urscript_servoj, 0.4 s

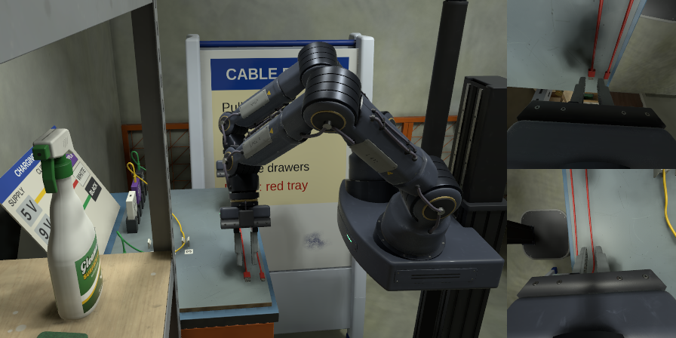R joints -48 64 -69 102 -112 -69 42, 465 -97 52, -3 39 -92, 100 7 0, 16. L joints 3 46 25 103 -63 75 153, 448 193 53, -3 43 -90, -100 -6 0, 22. Torso joints 527. Base. Camera 476 1046 630, -5 -92 -38, -100 5 0
servoj([-0.8339, 1.1163, -1.2062, 1.7754, -1.9629, -1.2103, 0.7258]) # right
rq_move(219) # right
servoj([0.0573, 0.8016, 0.4407, 1.7906, -1.1065, 1.3063, 2.6675]) # left
rq_move(204) # left
set_torso([0.527])
set_base([0.000, 0.000, 0.0000])

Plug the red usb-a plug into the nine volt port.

servoj([-0.7891, 1.1575, -1.1587, 1.7638, -1.9290, -1.1778, 0.6817]) # right
servoj([0.0588, 0.8491, 0.4080, 1.7995, -1.1433, 1.2578, 2.7080]) # left
set_base([0.000, 0.000, 0.0001])
